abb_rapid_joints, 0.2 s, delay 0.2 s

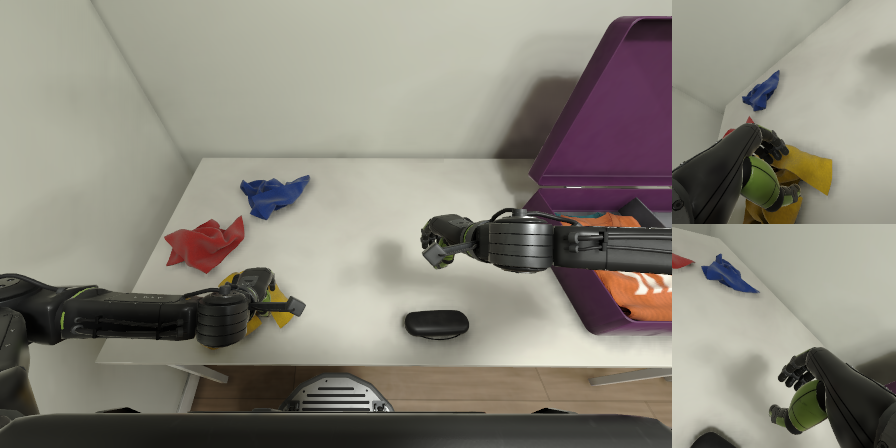R joints 102 66 -121 140 38 -62 80, 383 -208 207, 2 -2 -100, 99 17 1, 34, tips 15 22 124, 21 71 125, 4 71 126, -12 71 122, -27 73 109. L joints 51 52 -95 140 10 -90 96, 320 156 108, -1 0 -100, -100 -8 1, 44, tips 15 -17 125, 21 -76 125, 4 -76 126, -12 -77 122, -27 -78 110. Torso joints 474. Base. Head 0 52. Camera 97 0 676, 62 0 -79, 0 -100 0
T_ROB_R: MoveAbsJ [101.6,65.7,-121.3,139.7,37.6,-62.2,80.0], vmax, fine, tool0;
T_ROB_R: g_MoveTo 34.1;
T_ROB_R: Set_thumb [15.1,21.9,124.2];
T_ROB_R: Set_index [20.9,71.3,125.5];
T_ROB_R: Set_middle [4.2,70.9,125.6];
T_ROB_R: Set_ring [-12.1,71.5,122.0];
T_ROB_R: Set_little [-27.1,73.2,109.0];
T_ROB_L: MoveAbsJ [50.9,51.6,-95.2,139.9,10.4,-90.3,96.3], vmax, fine, tool0;
T_ROB_L: g_MoveTo 43.9;
T_ROB_L: Set_thumb [15.0,-17.3,124.7];
T_ROB_L: Set_index [21.0,-76.2,125.4];
T_ROB_L: Set_middle [4.2,-76.3,125.6];
T_ROB_L: Set_ring [-12.3,-76.7,121.7];
T_ROB_L: Set_little [-27.3,-78.3,109.6];
Set_torso [473.9];
Set_base [0.0,0.0,0.0];
Set_head [0.1,51.9];

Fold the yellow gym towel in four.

T_ROB_R: g_MoveTo 34.0;
T_ROB_R: Set_thumb [15.2,22.6,124.9];
T_ROB_R: Set_middle [4.2,71.1,125.7];
T_ROB_R: Set_little [-27.1,73.4,109.0];
T_ROB_L: MoveAbsJ [43.8,46.5,-98.8,132.9,1.1,-90.4,101.8], vmax, fine, tool0;
T_ROB_L: g_MoveTo 44.2;
T_ROB_L: Set_thumb [15.1,-17.1,124.8];
T_ROB_L: Set_index [20.9,-76.1,126.1];
T_ROB_L: Set_middle [4.3,-76.4,125.6];
T_ROB_L: Set_little [-27.2,-78.5,109.6];
Set_base [-0.1,0.1,0.0];
Set_head [-0.1,52.0];
